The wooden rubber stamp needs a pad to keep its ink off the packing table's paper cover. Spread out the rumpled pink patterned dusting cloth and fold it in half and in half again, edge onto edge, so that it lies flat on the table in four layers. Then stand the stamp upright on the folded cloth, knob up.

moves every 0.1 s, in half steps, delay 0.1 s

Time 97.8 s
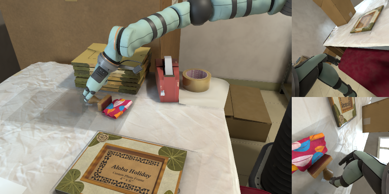C532 R454591401461578550447525419027t513512604i513567605m505537562e540537442 L597573343500600501560500580080t513510603i518411604m503411605e665542310

R506494501
hold
hold
R504494501
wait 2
R500506508t500502500i500498500
R494516515t500508499i500493499m500500499
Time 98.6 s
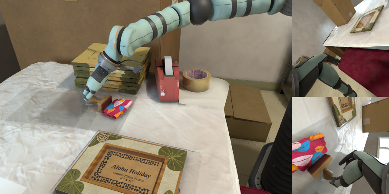C532 R454591401461578550447525419027t513512604i513567605m505537562e540537443 L597573343500600501560500580080t513510603i518411604m503411605e665542310

R492522519t500503500i500498500m500499500
R494522519t500499500m500499500
R494520517t500497500m500500501
R494516515t500498500
R500508510
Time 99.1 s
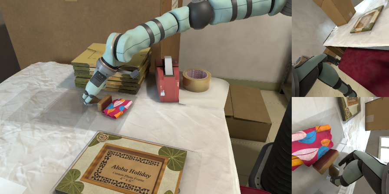C532 R451598406462578550447525419023t513514604i513564605m505536562e540541440 L597573343500600501560500580080t513510603i518411604m503411605e665542310

hold
hold
hold
Rt500505500i500495500
hold
Rt500505500i500495500
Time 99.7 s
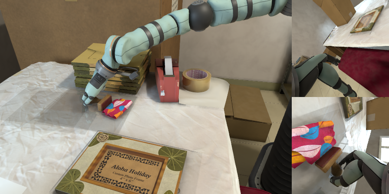C532 R451599407461578550447525419021t513516604i513562605m505537563e541541440 L597573343500600501560500580080t513510603i518411604m503411605e665542310

Rt500504500i500495500
Rt500499500i500498500
Rt500501500i500499500m500500499
Rt500501500m500500498
Rt500503500i500498500
hold
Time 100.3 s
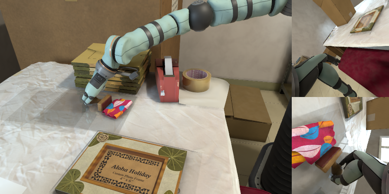C532 R451599407461578550447525419017t513518605i513559606m505537562e541541440 L597573343500600501560500580080t513510603i518411604m503411605e665542310

hold
hold
Ri500498499
hold
hold
hold
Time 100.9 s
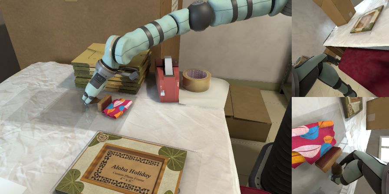C532 R451599407462578550447525419017t513519605i513559605m505537561e541541440 L597573343500600501560500580080t513510603i518411604m503411605e665542310

R506484499
R508474500
R510468500498498501500
R511468498
R513470499496498501500
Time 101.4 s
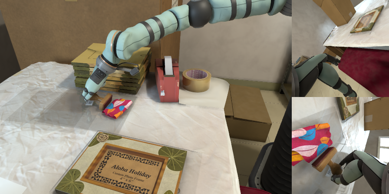C532 R452594406461578549448524418017t513519605i513559605m505537561e540538444 L597573343500600501560500580080t513510603i518411604m503411605e665542310

R513472497496496501500
R515472497495496503500e498482518
R517472498495498503500
R517470496496496501500
R517470496494496501500
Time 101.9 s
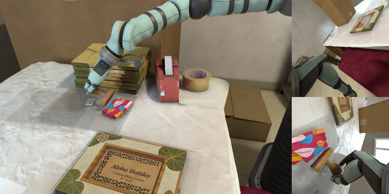C532 R455588405458579544449520416017t513519605i513559605m505537561e540534450 L597573343500600501560500580080t513510603i518411604m503411605e665542310

R517468498493496503500
R517464498493494504500
R517460498492492506500
R515464497492494506500
R508476500
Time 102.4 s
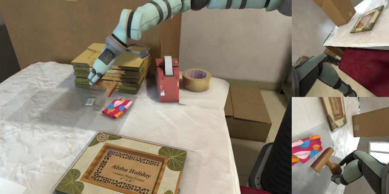C532 R458580404452580537454513412017t513519605i513559605m505537561e541528458 L597573343500600501560500580080t513510603i518411604m503411605e665542310

R504490501
hold
hold
R511494498493500488500
R519490496485500476500
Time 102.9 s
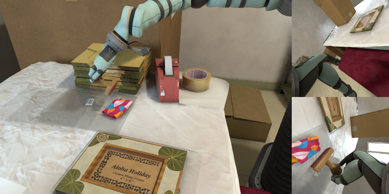C532 R459578404453581535454511412017t513519605i513559605m505537561e542526459 L597573343500600501560499580080t513510603i518411604m503411605e665542310

R522488493483500469500
R523490491483500467500
R523490491483500467500
R522490493481500469500
R522490493481500469500
